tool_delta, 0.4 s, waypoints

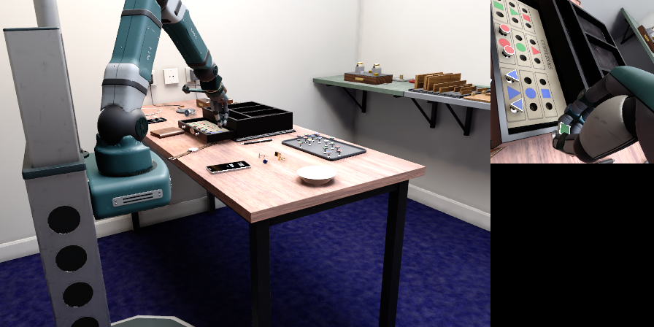R -100 337 1506, 6 100 2, 31 -4 95, 7, tips 15 34 124, 21 58 126, 4 53 125. Base. Camera 419, -1 31 95, 100 3 0

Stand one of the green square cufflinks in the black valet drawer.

R627589498500501478493t502507498i499494498m500501500 B500500500
